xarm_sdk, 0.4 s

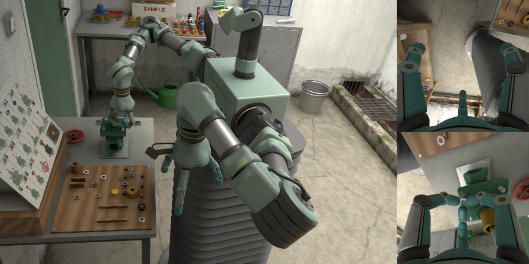R 360 -326 132, 0 1 -100, 57 -82 0, 14, tips 0 -15 132, 13 7 132, -13 7 132. L 278 297 366, 0 0 -100, 50 -87 0, 142, tips 0 82 147, 71 -41 147, -71 -41 147. Base. Camera 487 890 967, -29 -77 -57, -95 29 9
right.set_servo_cartesian([360.1, -326.5, 131.8, -179.7, -0.1, 34.5])
right.set_gripper_position(81)
right.move_thumb(0.0, -14.8, 132.2)
right.move_index(13.3, 7.2, 132.4)
right.move_middle(-12.8, 7.0, 132.5)
left.set_servo_cartesian([277.6, 297.3, 366.3, -180.0, 0.0, 29.7])
left.set_gripper_position(850)
left.move_thumb(0.0, 82.0, 146.6)
left.move_index(71.1, -41.0, 146.5)
left.move_middle(-71.1, -41.0, 146.5)
base.move(0.0, 0.0, 0.0)

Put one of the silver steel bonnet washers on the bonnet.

right.set_servo_cartesian([363.4, -329.5, 124.6, -179.7, 0.0, 34.6])
right.set_gripper_position(0)
right.move_thumb(0.0, -11.6, 130.4)
right.move_index(8.2, 4.7, 129.1)
right.move_middle(-7.9, 4.2, 129.1)
left.set_servo_cartesian([278.4, 297.9, 365.9, -180.0, 0.0, 29.7])
